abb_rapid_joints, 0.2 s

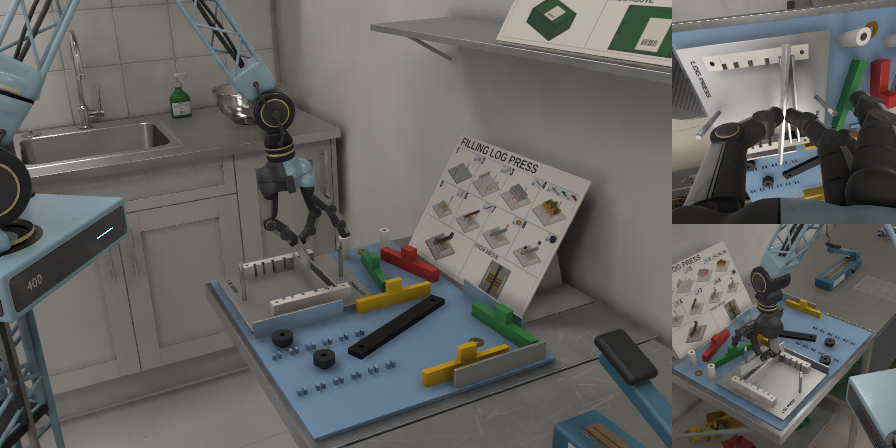R joints -55 28 -14 124 17 23 -1, 469 386 931, 10 8 -99, 87 48 12, 0, tips 0 -12 175, 30 94 176, 0 9 178, -30 94 176. Torso joints 523. Camera 896 -881 1489, -24 90 -37, 97 24 -4
MoveAbsJ [-55.4,27.7,-14.1,123.9,16.5,22.6,-0.7], vmax, fine, tool0;
g_MoveTo 0.0;
Set_thumb [0.0,-11.7,174.7];
Set_index [30.3,94.1,176.3];
Set_middle [0.0,9.2,177.6];
Set_ring [-30.3,94.4,176.2];
Set_torso [523.0];

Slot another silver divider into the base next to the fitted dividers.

MoveAbsJ [-49.4,28.2,-9.5,125.1,16.1,21.0,-10.1], vmax, fine, tool0;
Set_thumb [0.0,16.7,159.1];
Set_index [30.3,94.0,176.4];
Set_middle [0.0,-34.4,147.2];
Set_ring [-30.3,94.3,176.2];
